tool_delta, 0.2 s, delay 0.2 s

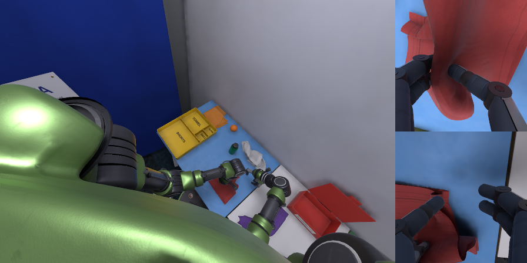R 351 910 166, -8 99 11, 59 14 -79, 44, tips 0 -31 145, 12 30 146, -12 30 146. L 183 922 162, 16 98 12, -78 20 -59, 3, tips 0 -8 140, 12 -27 146, -12 -29 146. Base. Camera 1002, 0 87 50, 100 0 0

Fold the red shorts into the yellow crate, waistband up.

R500500500t500500500i500501500m500500500 L498493470513500500497t500488492i500516495m500515496 B500500500
